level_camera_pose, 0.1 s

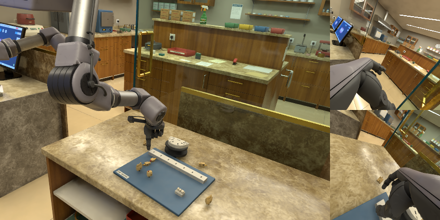R -19 521 874, 1 100 1, 3 -1 100, 26, tips 15 18 124, 23 75 125, 5 44 74, -11 40 66, -27 37 60. L -347 270 1293, 74 47 47, 52 3 -85, 96, tips 15 12 123, 26 -105 124, 5 -106 125, -16 -106 122, -40 -102 103. Base. Camera 580, 3 39 92, 100 -9 0
R495630469501600501503499600026t500500500i500500500m500500500r500500500l500500500 L413567573574547547552503415096t500500500i500500500m500500500r500500500l500500500 B500500500

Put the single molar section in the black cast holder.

R496630462501600501492499600027i499499500
